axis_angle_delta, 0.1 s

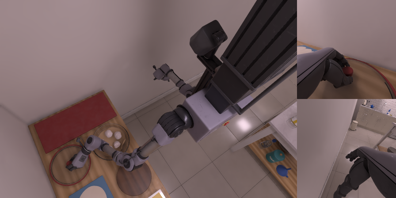R 562 -171 824, 31 6 -95, -14 -98 -11, 96, tips 15 -12 123, 26 105 124, 5 106 125, -16 106 122, -40 102 103. L 270 767 891, 27 64 -72, 75 -61 -26, 24, tips 15 -27 125, 22 -68 126, 5 -63 126, -11 -40 66, -27 -37 59. Base. Camera -132 549 2242, 35 -32 -88, -54 -84 8

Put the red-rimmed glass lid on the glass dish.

right position: 0.0 0.0 0.0; thumb: 0.0 0.0 0.0
left position: 0.1 0.0 0.0; gripper: 0.6; thumb: 0.2 -1.3 -0.4; index: -0.1 1.5 -0.3; middle: 0.0 0.8 -0.4; ring: 0.0 0.0 -0.3; little: 0.0 0.0 -0.3
base: 0.0 0.0 0.0
